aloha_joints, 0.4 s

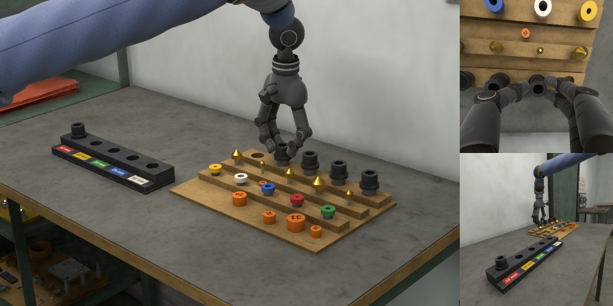R joints 114 32 -125 88 -66 22 48, 869 -249 73, 0 5 -100, -11 99 5, 27, tips 0 -24 177, 15 25 178, -15 25 178. Torso joints 623. Camera -223 -1445 751, 57 72 -39, 78 -63 -4
[1.990, 0.564, -2.181, 1.539, -1.160, 0.391, 0.839, 0.18, 0.000, -0.024, 0.177, 0.015, 0.025, 0.178, -0.015, 0.025, 0.178, 0.623]

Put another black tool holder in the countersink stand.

[1.992, 0.564, -2.179, 1.539, -1.163, 0.393, 0.838, 0.05, 0.000, -0.003, 0.168, 0.015, 0.011, 0.173, -0.015, 0.009, 0.173, 0.623]
